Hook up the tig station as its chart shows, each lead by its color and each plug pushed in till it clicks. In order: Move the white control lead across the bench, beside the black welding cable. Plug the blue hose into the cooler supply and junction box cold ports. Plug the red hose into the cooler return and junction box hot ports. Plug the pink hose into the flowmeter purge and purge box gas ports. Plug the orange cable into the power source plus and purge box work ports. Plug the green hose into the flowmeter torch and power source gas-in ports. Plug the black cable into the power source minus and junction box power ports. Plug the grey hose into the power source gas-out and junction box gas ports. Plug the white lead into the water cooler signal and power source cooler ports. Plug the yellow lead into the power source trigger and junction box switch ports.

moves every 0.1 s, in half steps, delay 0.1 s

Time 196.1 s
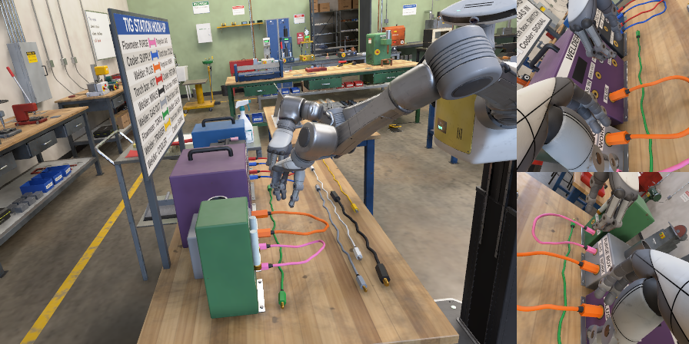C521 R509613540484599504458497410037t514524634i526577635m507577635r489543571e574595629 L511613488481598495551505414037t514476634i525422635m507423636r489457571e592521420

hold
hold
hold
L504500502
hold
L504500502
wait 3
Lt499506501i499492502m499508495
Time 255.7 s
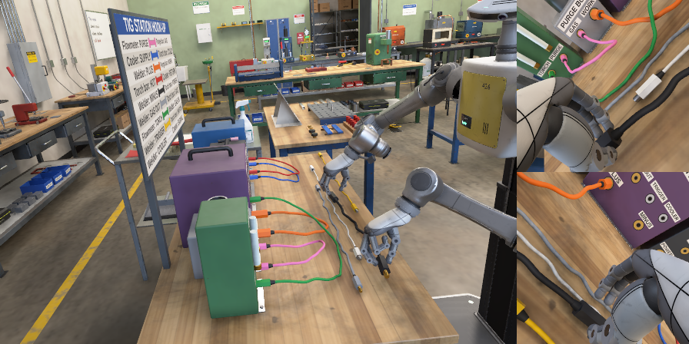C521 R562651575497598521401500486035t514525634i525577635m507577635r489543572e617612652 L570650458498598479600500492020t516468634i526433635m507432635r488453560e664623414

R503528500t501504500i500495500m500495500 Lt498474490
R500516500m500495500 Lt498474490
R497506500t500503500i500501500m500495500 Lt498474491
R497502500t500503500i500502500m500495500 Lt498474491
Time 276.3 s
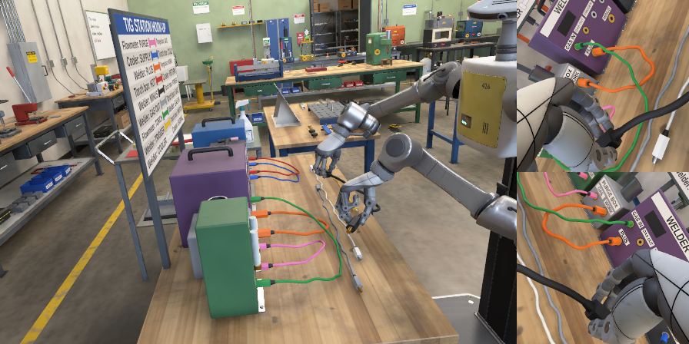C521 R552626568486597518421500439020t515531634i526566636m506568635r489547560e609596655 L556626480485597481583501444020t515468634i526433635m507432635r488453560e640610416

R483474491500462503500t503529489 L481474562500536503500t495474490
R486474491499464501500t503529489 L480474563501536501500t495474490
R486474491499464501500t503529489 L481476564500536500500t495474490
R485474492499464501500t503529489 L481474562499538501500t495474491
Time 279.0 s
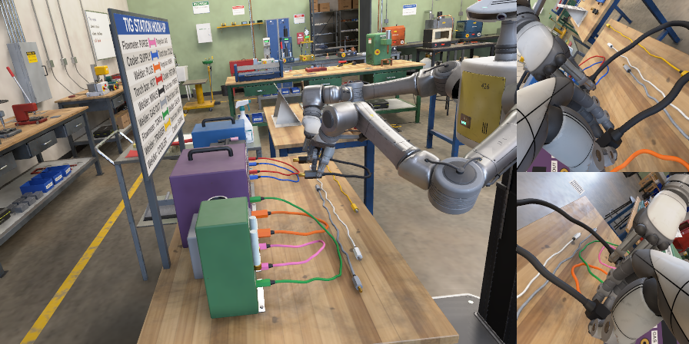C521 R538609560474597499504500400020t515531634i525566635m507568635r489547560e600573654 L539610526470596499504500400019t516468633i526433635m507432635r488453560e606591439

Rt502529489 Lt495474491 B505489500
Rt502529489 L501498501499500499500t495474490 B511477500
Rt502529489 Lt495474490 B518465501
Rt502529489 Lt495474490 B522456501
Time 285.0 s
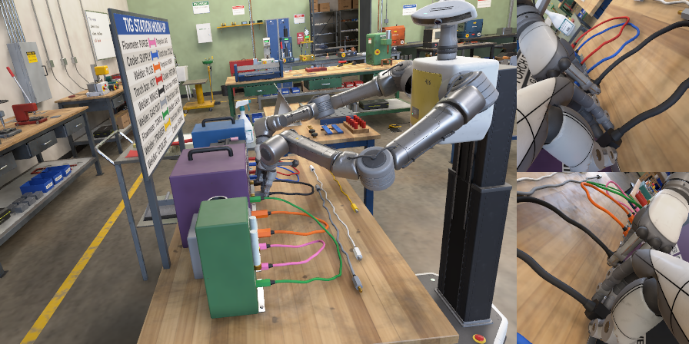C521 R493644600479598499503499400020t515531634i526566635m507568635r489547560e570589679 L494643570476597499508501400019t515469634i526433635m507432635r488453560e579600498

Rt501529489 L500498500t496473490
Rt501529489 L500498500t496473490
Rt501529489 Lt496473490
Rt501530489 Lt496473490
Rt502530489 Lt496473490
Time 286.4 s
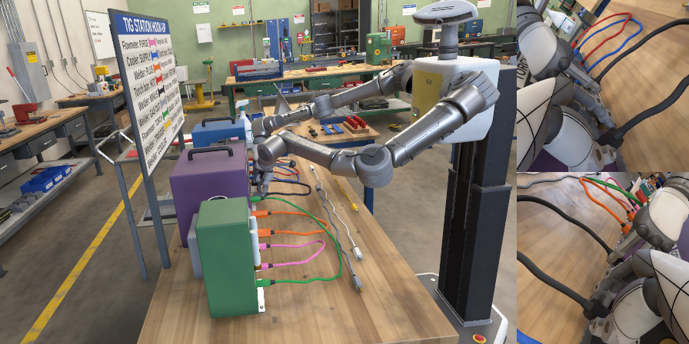C521 R490644600478598499503500400018t515532634i528565635m512567635r489547560e568588675 L491643570474597498508501400017t516468634i528434635m512435634r488454560e577598501

R480498497t507549474 L483502499t502453476m494517493
R480496497t506547475i496475489m494477488 L483502499t502453475m495518492
R483498497t506547476 L483502499t506454476m497520490
Rt506547476 Lt506454476
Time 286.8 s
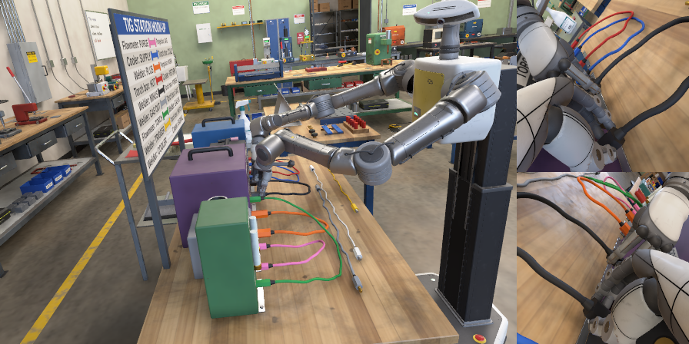C521 R488644600478598499503500400018t516532634i531565635m506567635r489547560e567588673 L490643570475597498509501400017t516467634i529434635m511435634r488454560e577597502

Rt507547475m499476487 Lt507453476
Rt507547475i490477490 Lt507453475
Rt507547475 Lt507453475m494521489
Rt507547475 Lt507453475
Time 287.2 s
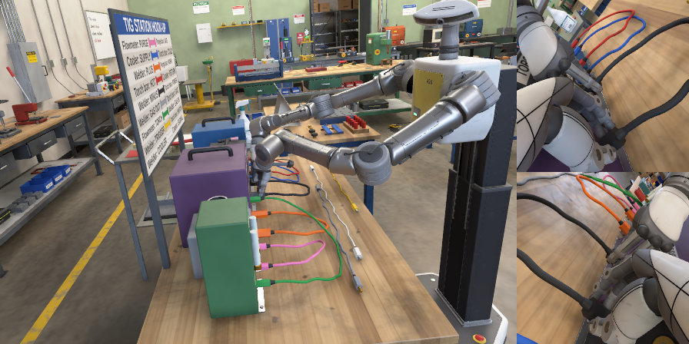C521 R488644600478598500502500400018t516532634i529565635m507567635r489547560e567588673 L490643570474597498509501400017t516467634i529434635m511435634r488454560e577598502

Rt506547475i493475489 Lt507454475
Rt506547475 Lt507454476
R493498498499498501500t504533487i494484494m499484493 Lt504468487i495516494m504516492
Rt501508498i496495499m499496499 L493500498t501492498i499504499m502504498
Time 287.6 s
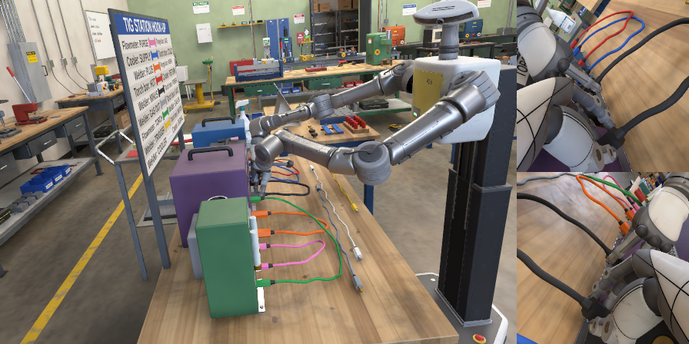C521 R488644600478598499503500400018t516532634i530565635m508567635r489547560e567588673 L490643570475597498508500400017t516467634i529433635m502434635r488454560e576597502

R496498498t500500499i498501500m499500500 L496500498t500501500i500499500m499500500
R499498499t500500499i499501500m500501500 L500500500m499499500
R504498499500500500500t500501500 L503498500t500501500m499499500
R511494500t500501500i499501499m500501499 L511494500i500499500m499498500
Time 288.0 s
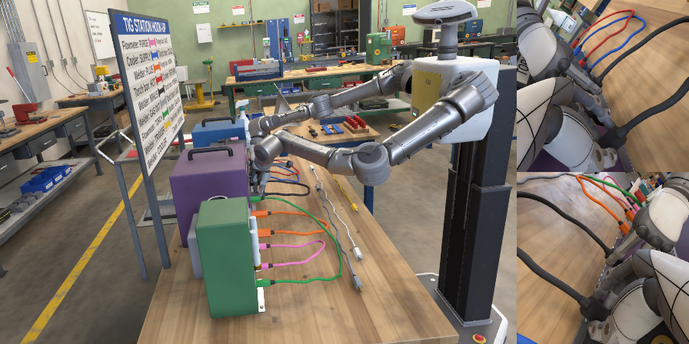C521 R487644600478598499503500400023t515529634i528567636m507569636r489547560e567588673 L489643570474597499508501400022t515470634i529432636m502433635r488454560e577598502

R517488501t500498500i500504500m500504500e498490507 L517488501t500502499i500497499m499495500
R520480501t499495500i500508500m500507500r500498504e498488510 L520480501500498500500t499505499i499492499m501492500r500501504
R524472502501502499500t499493500i499509500m500508500r500499505 L524472499t499507500i498492500m503491500r501503507
R530464505501504499500t499496501i498506500m499505500r500499506 L528464498500498500500t499504501i497494501m503495501r501503507
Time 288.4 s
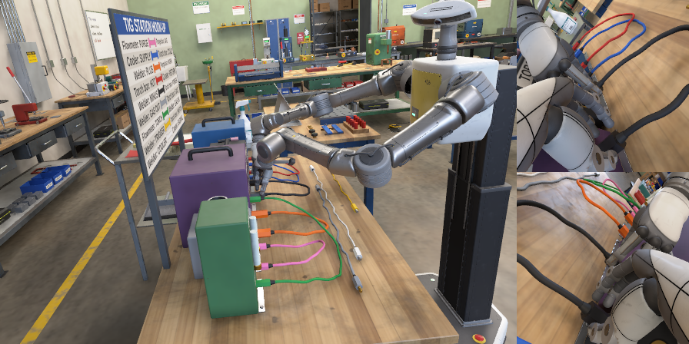C521 R490641600478598499503500400032t515526634i528573636m507574636r489546562e568586676 L492640570474597498509501400031t515474633i529426635m502426635r489455563e578598499

R531454507499508499500t500499500m499502500r500499506 L533456497501494499500r500501506
R532448511499514499500t500501500r500499505 L534452493503488497500i499500500m502499500r500500504
R533448518497520497500r500498504 L533448485502482496500m502500500
R530448524497524497500r500499502 L532448481502474496500
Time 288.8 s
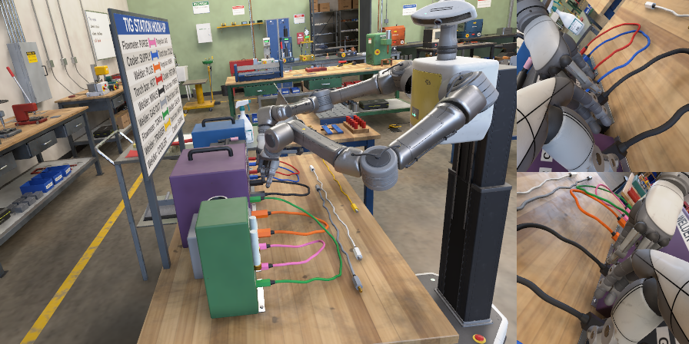C521 R497630603479598501492499400038t514524634i526578636m506577636r489544570e571582687 L499629568476597497518502402037t514477634i526423635m506423635r489457571e581597491

R527448526496530496500 L530450477504470496500m501500500r500500501
R526448525496532496500 L529452475504470496500
R525452526496532496500 L526454475504470496500
R522458523497528497500 L523458478504472496500
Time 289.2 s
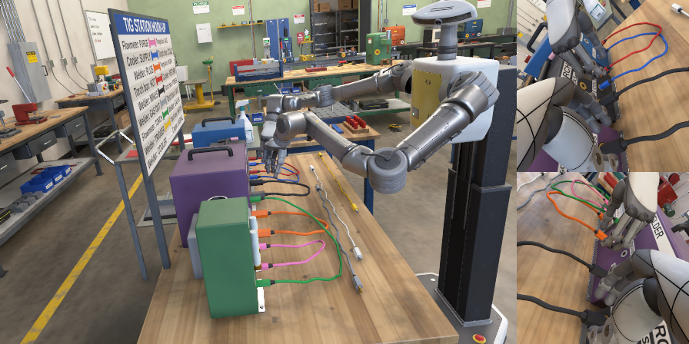C521 R503619608482598503469497405038t514524634i526578636m506577636r489544571e576579697 L505619563479598495540504408037t514476634i526423635m507423635r489457571e584597484

R518464519497522497500 L520466481503478497500
R512474513497516497500 L515476486503484497500
R508484509500510497500 L509484492501490499500
R506492503
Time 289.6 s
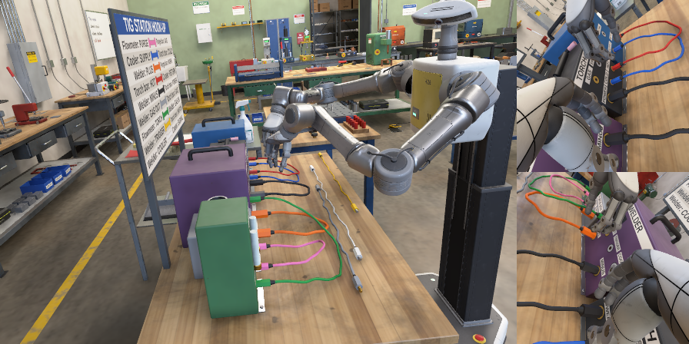C521 R506614612484599503457496410038t514524634i526578636m506577636r489544571e578577701 L508613560482598495552505415037t514476634i526423635m507423635r489457571e586597482

R503496500500502500500
R503498500 L503498500
hold
Li499499500
Lt499505501i498493502m499506497
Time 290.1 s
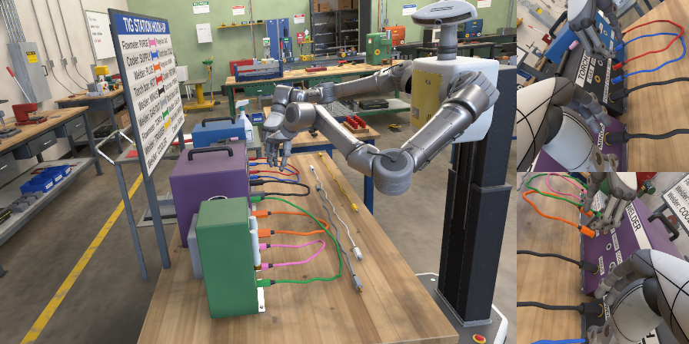C521 R506613612484599503456496410038t514524634i526578636m506577636r489544571e578577701 L508613560482598495552505415037t514476634i526423635m507423635r489457571e585597482

Lt497516502i496481502m498522481
Lt496526500i495473500m499527464
Lt496526498i494475497m501519457
Lt497518497i494485497m501508471
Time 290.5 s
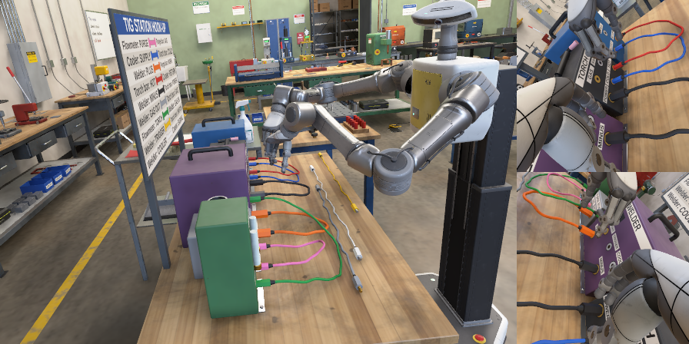C521 R506613612484599503456496410038t514524634i526578636m506577636r489544571e578577701 L508613560482598495552505415063t510502635i520394636m506451597r489457571e585597482

Lt499508498m501501485
Lm501500493
hold
hold
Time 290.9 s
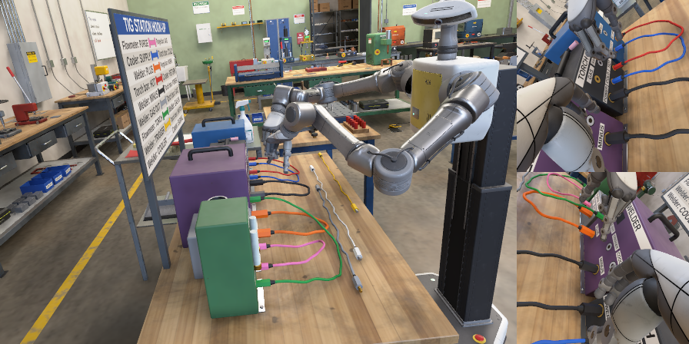C521 R506613612484599503456496410038t514524634i526578636m506577636r489544571e578577701 L508613560482598495552505415073t509510633i516390635m507453581r489457571e585597482

Rt499495501i499507501m500494497
Rt497484502i496519502m499478481
Rt496474500i495528500m499473464
Rt496473498i494525497m500480456
Ri494514496m501492471
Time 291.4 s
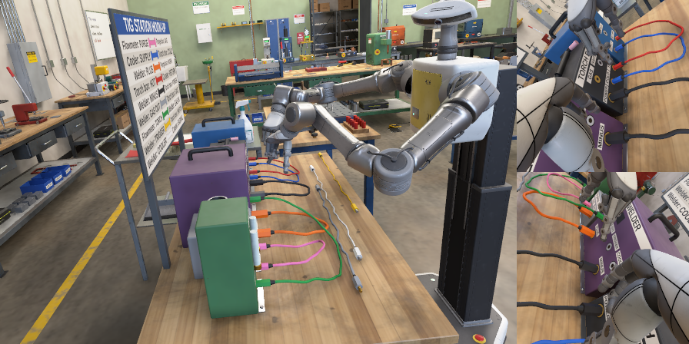C521 R506613612484599503456496410052t511507636i522598638m505554614r489544571e578577701 L508613560482598495552505415073t509510633i516390635m507453581r489457571e585597482

Ri496506498m501500485
Rm501500493
hold
hold
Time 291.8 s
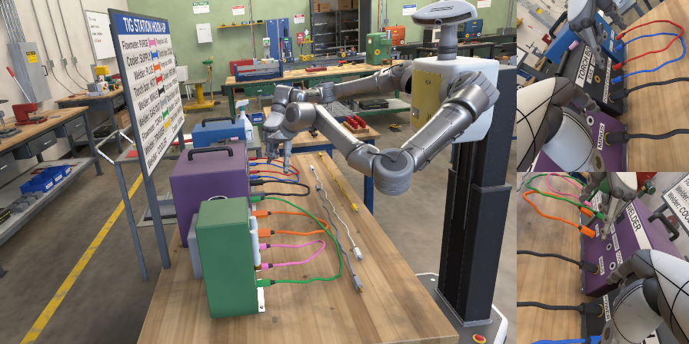C521 R506613612484599503456496410074t509490633i516613634m507548582r489544571e578577701 L508613560482598495552505415073t509510633i516390635m507453581r489457571e585597482

R507498502500504500500t501505501i500497501 L507498488500496500500t501495501i500503501
R513498505500508500500t501508501i500494502 L514498474501492499500t501491501i500506501
R520498509499514499500t502510500i500491501 L520500454503486497500t502489500i500509500
R525498515497520497500t502510500i500490500 L526500437503480497500t502490500i500509500
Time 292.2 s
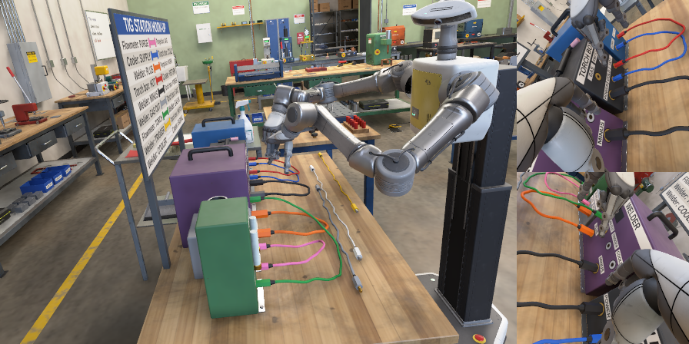C521 R507613613485599504453496412064t510497634i516608636m507547580r489544571e580577703 L510613556482598495555505417062t510503634i516395636m507453581r489457571e589598477

R531500518497526497500t502510499i500490499 L532500420503474497500t502490498i500509499
R535500520497532497500t502510496i500491498 L537500408503470494500t502490495i500510495
R539502521497532497500t503510492i500490494 L538500406503468494500t502490492i500510492
R537500522497532497500t503509490i500490492 L537500405504468496500t502491490i500509490
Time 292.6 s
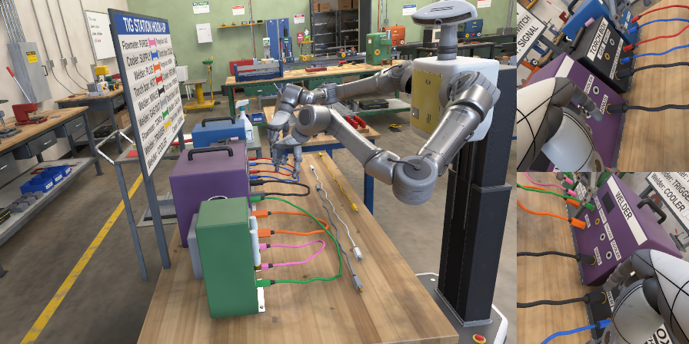C521 R514613617488599504435495424043t512511631i517593634m507547580r489544571e585580708 L516613538486599494571506430041t513488630i516410632m507453581r489457571e600599465

R536500524497532497500t502509493i500491491 L537502405504468496500t502491494i500509493
R536502524497532497500t502509496i500491494 L538500404503470494500t502491497i501509496
R536502521497532494500t501507499i500491497 L538500404503470494500t501493499i501509499
R536502521497532494500i500497499 L537500405503468494500i501503500
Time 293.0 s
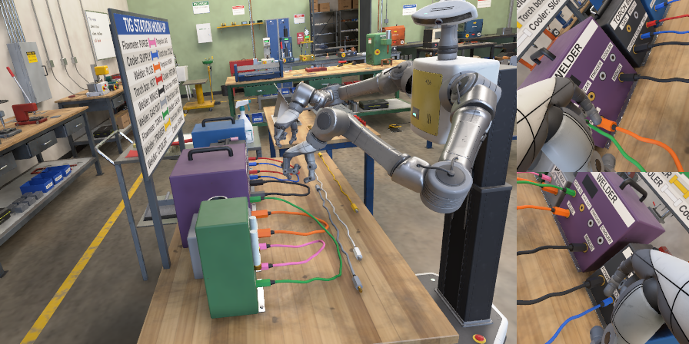C521 R521614621490599504420495440026t515522623i517581624m507547580r489544571e588583711 L523614520490599495584506446025t515478623i517420624m507453581r489457571e611600456

R537502522499532496500t500503500i500497500e512504510 L537500405503468494500t500497500i500503500
R536500524497532497500t500503500i500497500 L538500406502468496500t499504502i501504499m500500499
R536500524497532497500t499500501i501491498m500500499r500500499 L540502405502468496500t500491498i502515495m500500497r500499497
R537502522499532496500t500501500i500499500m499500500r500500501 L538502406503470494500t501497499i500500501m499500500r500499500
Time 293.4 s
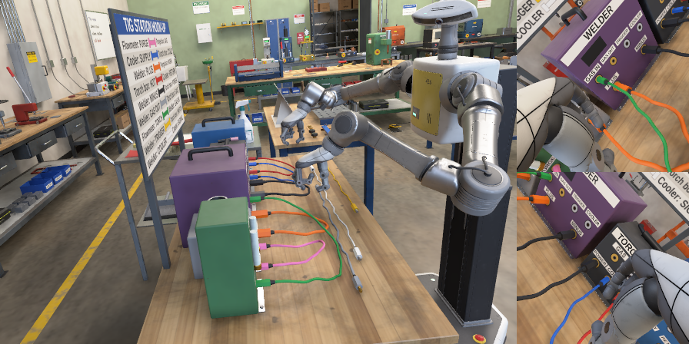C521 R528614626494600503408496461018t516526622i517576624m507547580r489544571e592584714 L531614499494600496595504468019t515475623i518426623m507453580r489457571e626597447

R536502524499532496500i500501501r500500501 L537500405504470496500i499495502r500500501e560492476
R535502522497530494500m500500501 L536500406504468496500
R533500521497528494500 L534500416502472496500
R528500518499524496500 L529500432502478496500
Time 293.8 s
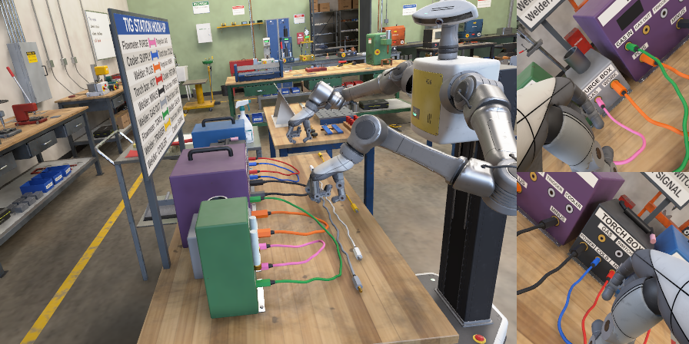C521 R537615631498600500401498487017t516527622i518574624m506547580r489544572e595587715 L540615476498600499600502494016t516472622i518427624m506453580r489456571e644594440

R519502515500518497500 L521500453500484497500
R512502510501510499500 L514498468499488499500
R507500504501504499500 L508498485
L503498497
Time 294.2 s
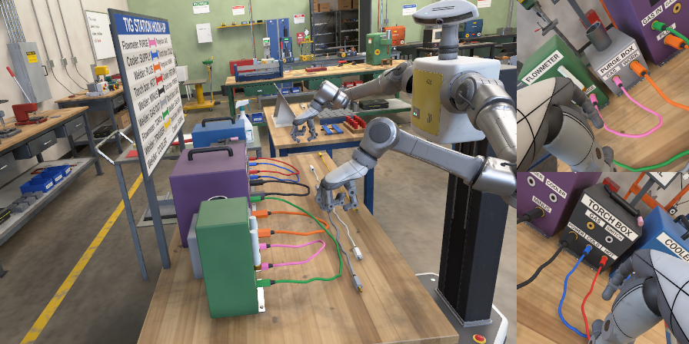C521 R540615633499600500400499498017t516527622i518574624m507547581r489544572e596588716 L544615466500600500600500504016t516472622i518426624m506453580r489456572e648593438

hold
R503498503500500500500
hold
hold
L503498503
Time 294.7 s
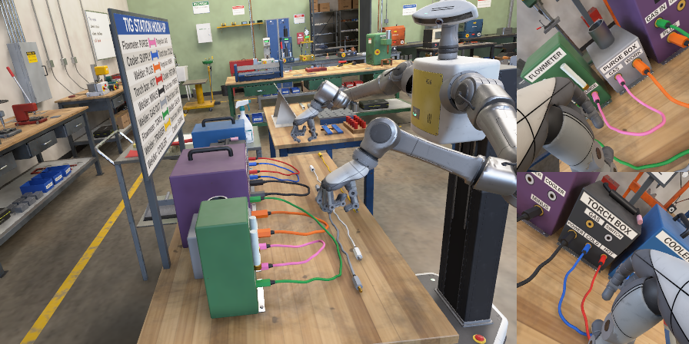C521 R541615633500600500400500499017t516527622i518574624m507547581r489544572e596588715 L544615466500600499600500505016t516472622i518426624m506453580r489456572e648593438

R501498504
L503498503
hold
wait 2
B499504500
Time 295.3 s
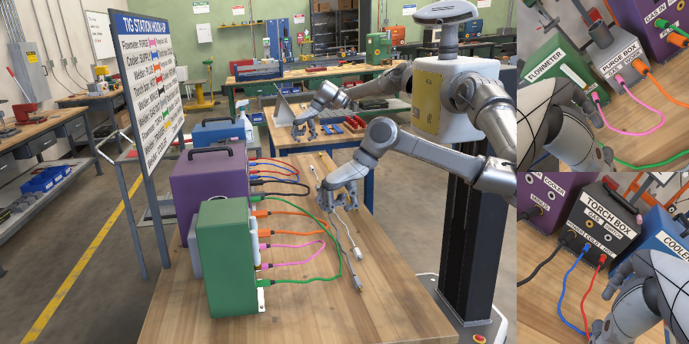C521 R541615634500600500400500499017t516527622i518574624m507547581r489544572e596587716 L544615466500600499600500505016t516472622i518426624m506453580r489456572e648593438

B495516500
B490531500
B486542499
L507502488503500500500 B485546500
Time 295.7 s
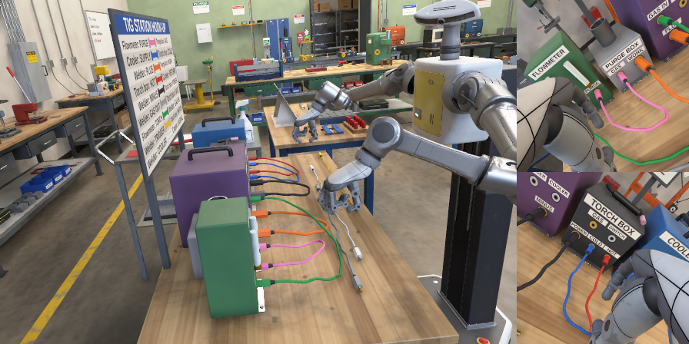C521 R544616627500600500400500499017t516527622i518574624m507547581r489544572e600587704 L547614458500600499600500505016t516472622i518426624m506453580r489456572e653593427

B486542500
B490531500
L497496511 B495516500
hold
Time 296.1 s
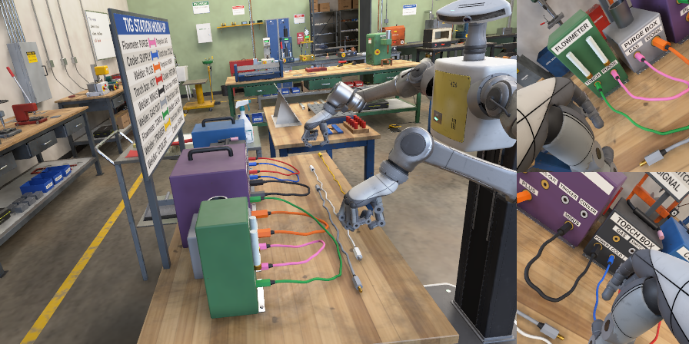C521 R550614608499600501400499499017t516527622i518574624m507547581r489544572e605587692 L553616441500600501600500505016t516472622i518426624m506453580r489456572e657593415

hold
L503496503
hold
hold
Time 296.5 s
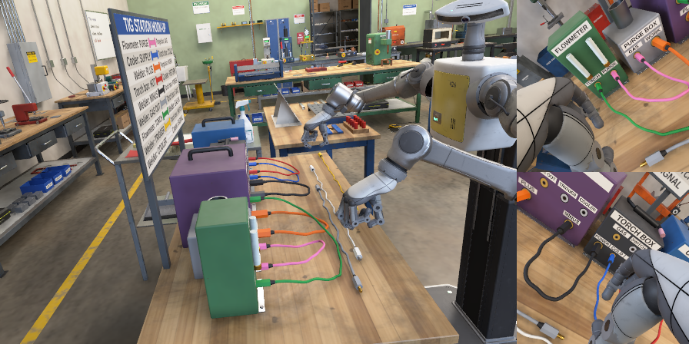C521 R550615610500600500400500499017t516527622i518574624m507547581r489544572e605587691 L553615442500600500600500505016t516472622i518426624m506453580r489456572e657593413

hold
hold
hold
R501514504 L501510504
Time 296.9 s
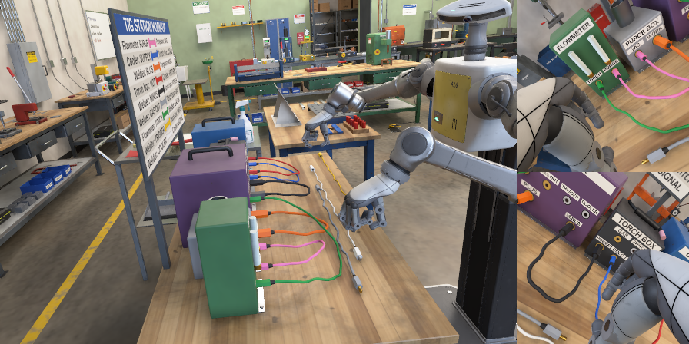C521 R550615609500600500400500499017t516527622i518574624m507547581r489544572e605587691 L553615441500600500600500505016t516472622i518426624m506453580r489456572e657593413

R503530503 L501528501
R503552500 L501554501
R501572501 L500570503
R500582503 L498580504
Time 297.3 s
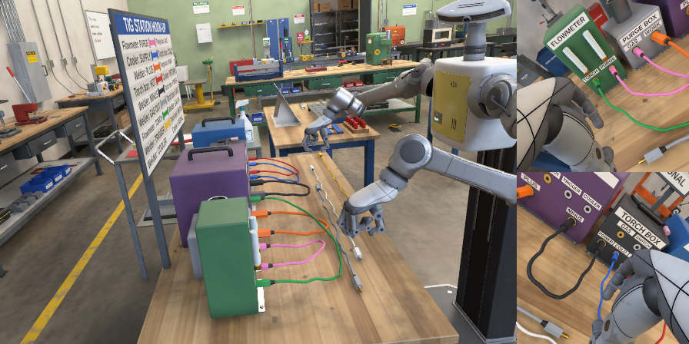C521 R550624609500600500400500499017t516527622i518574624m507547581r489544572e609594691 L553624441501600500600499505016t516472622i518426624m506453580r489456572e659599416

R501580504 L498576504
R503562503 L501560504
R503540503 L503538503
R503518503 L501518501
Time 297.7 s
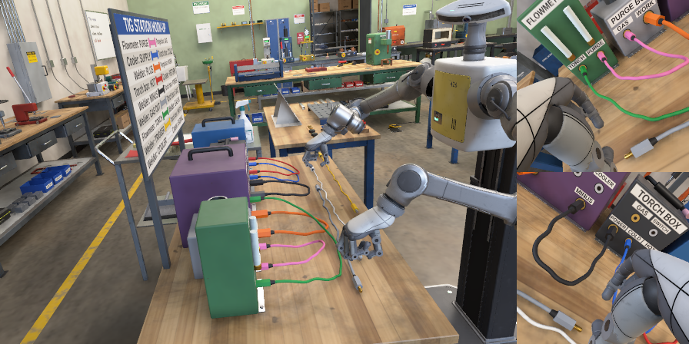C521 R550638609500600500400500499017t516527622i518574624m507547581r489544572e613600690 L552638442501600500600499505016t516472622i518426624m506453580r489456572e661605418

L501504501
hold
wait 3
R501500499 L503498500
hold
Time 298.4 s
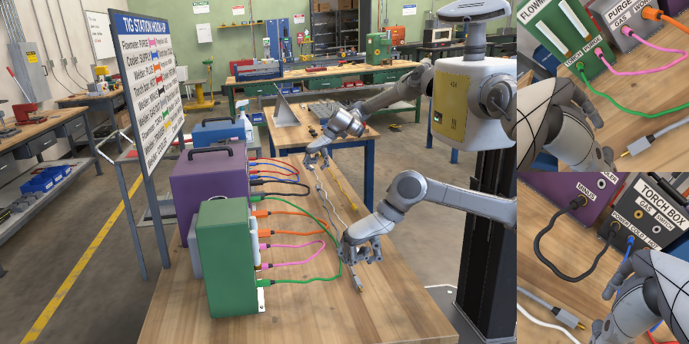C521 R550640610500600500400500499017t516527622i518574624m507547581r489544572e614602690 L552640442500600500600500505016t516472622i518426624m506453580r489456572e661606419

hold
hold
R503512494t500501499i500498499e495502494 L501512510t500499500i500502499
R502530484499500499500t501506499i501494498m500500498r500500499 L499530520500502500500t500496499i501505498m501500498r500500498
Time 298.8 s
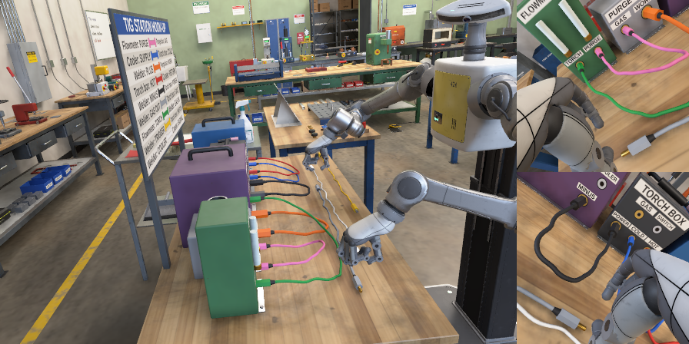C521 R550642609500600500400500499016t516528622i518574624m507547581r489544572e613602690 L552641442500600500600500505016t516472622i518427624m506453580r489456572e661607419

R501552475t500502500i500498500m500501500 L498552530499504501500t500500501i500501500m501500500r500500499
R501568469t500504499i500497499m500500499 L497566535500504503500t500501501m500500501r500500501
R501564475t500499501i500501501m500500501 L499564531r500500501
R499550484r500500501 L502552520500502500500
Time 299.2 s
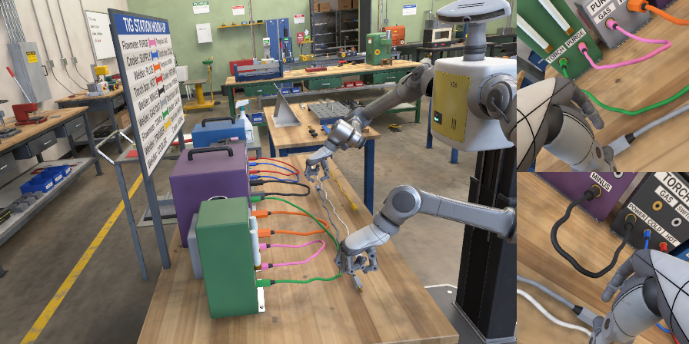C521 R549653603501600500400501499011t517531622i518570623m507547579r489544571e613608685 L551653448500600500600500503014t516471622i518428623m507453580r489457571e661613423

R493532493 L502532511
R487516498t500499500 L503518506
R484508501 L501510501
R487506501t501503500i500498500 L503508500t500498500i500502500
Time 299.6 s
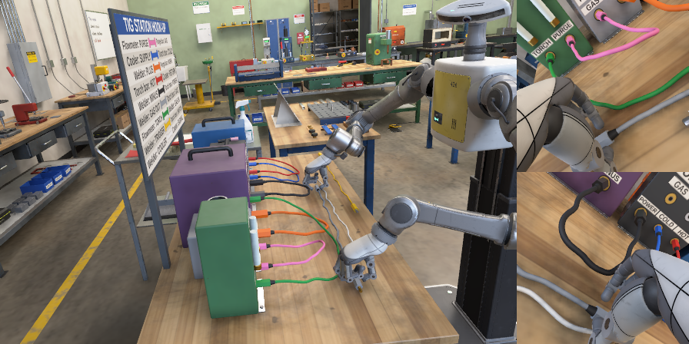C521 R547659602501600500400501499013t516530623i518571624m507547580r489544572e614613682 L551660450500600500600500502015t516471622i518428623m507453580r489456571e661618426

R496508501t501505500i500495500 L503506500t501495500i500505500
R501508501t501505500i500495500 L503504500t501495500
R504506502t501506500i500495500 L503504500t501495500i501505500
R506506503t500502500i500499500 Lt501495500i501504501
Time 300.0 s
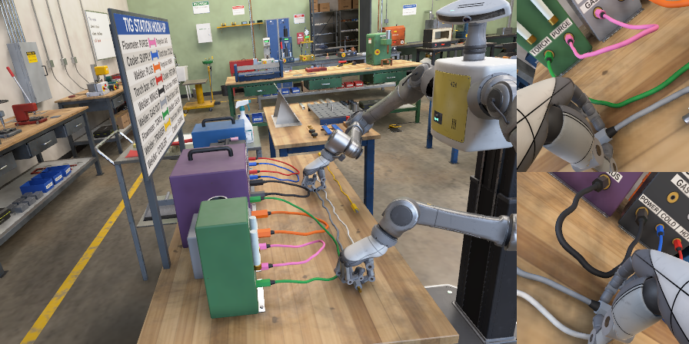C521 R546661602500600500400500499007t517534623i518567624m507547580r489544572e613614681 L551661450500600500600500502008t517467622i518432623m507453580r489456571e662618427

Rt501509497i502492497m500500498r500500498 L501504501t500499500i500500501
R504506502t502516494i503484493m500500496r500500497 Lt501493497i501506497m500500499r500500499
Rt502520492i504480491r500500497 Lt501486495i502513494m500500496r500500497
Rt502519492i503481491m500500497r500500497 Lt502481492i503517491r500500497
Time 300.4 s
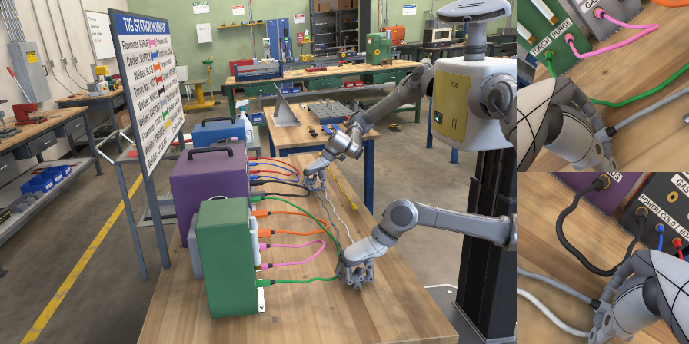C521 R546661602500600500400500499004t517536622i519566623m507547577r489544569e614614681 L551661450500600500600500502005t517465622i519433623m507453580r489456571e662618427

R504500502t502519493m500500497r500500497 L504500502t502482493i503516492m500500497r500500497
R503496500t502519493m500500497r500500497e494492503 L504494502t502482493i503516492m500500497r500500497
R501482501t502519493m500500497r500500497 L503480503t501482494i502516493m500500497r500500497
R501468501t502520492m500500497r500501497 L501466501t502482494i502516493m500500497r500500497
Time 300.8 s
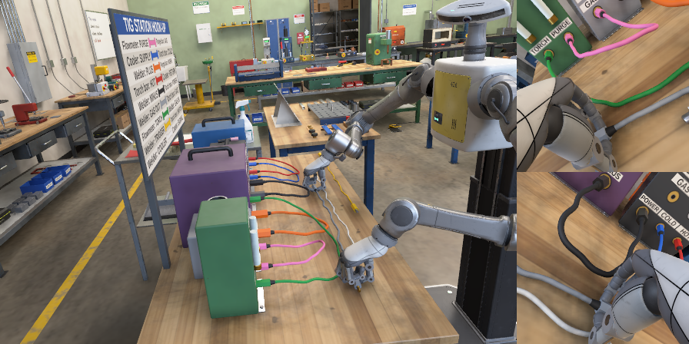C521 R546660602500600500400500499003t517536622i519564622m507547573r489544565e613613681 L552660450500600500600500502003t517463622i519434622m507453574r489456566e662618427

R503464503t502520492m500500497r500501497 L501464501t502482493m500500497r500499497
R503470503t502520492m500500497r500501497 L501470501t502482492m500500497r500499497
R501482501t502520492m500501497r500501498 L501482501t502481492m500500497r500499497
Rt502520492 Lt502481492m500499497r500499498
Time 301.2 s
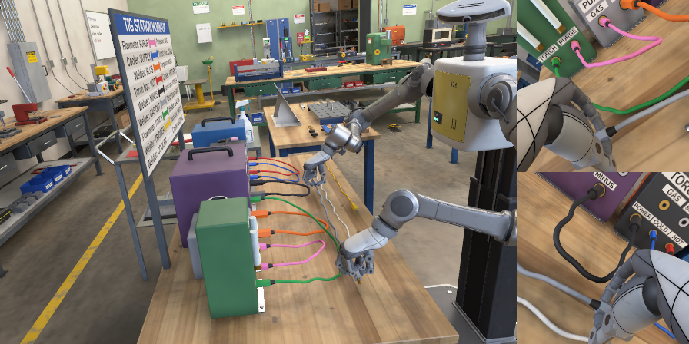C521 R546654602500600500400500499003t517536622i519564622m507547569r489545561e612611682 L552654450500600500600500502003t517464622i519435622m507453571r489455562e661616425

Rt502520492m500501499r500502499 Lt502481492
Rt502520492 Lt502481492r500498499
Rt502520492 Lt502482493m500499499
Rt502520492 Lt502481493
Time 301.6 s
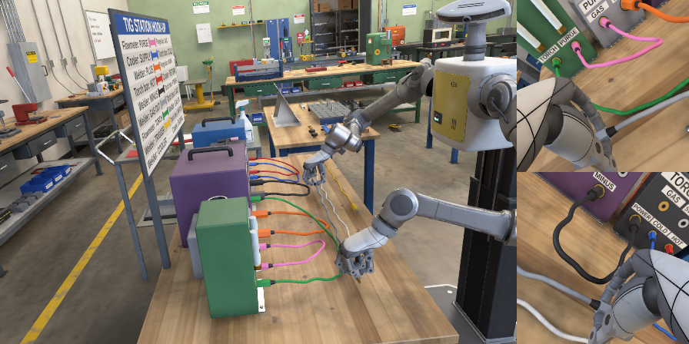C521 R546654602501600500400501499004t517536622i519564622m507548568r489547560e612610682 L551654450500600500600500502004t517464622i519435622m507452568r489453560e661615425

Rt502520492 Lt502481492
R504496502t502520492 L504496502t502481492i502515494
R507490502t502520492 L508488500t502481492
R510478502t502520492 L514476500t502481492
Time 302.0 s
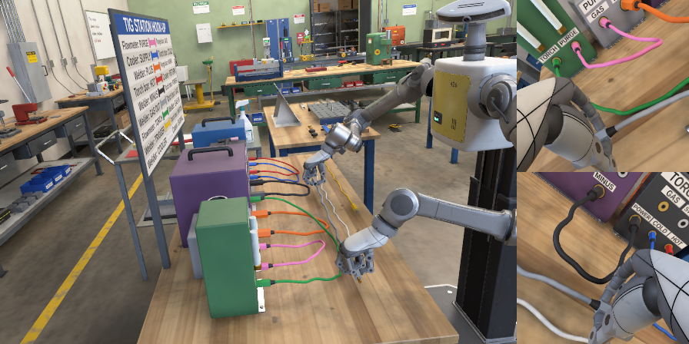C521 R547653602501600500400501499004t517536622i519564622m507548568r489547560e612610682 L552653450500600500600500502004t517463622i519435622m507451568r489453560e661615424

R514462500t502520492 L520462503t502481492
R516448499500498500500t502520492 L520446506500502500500t502481492
R510434496500494500500t502520492e477466505 L514432509500506500500t502482492
R497420491500492500500t502520492e466456502 L501420513500510500500t502482492
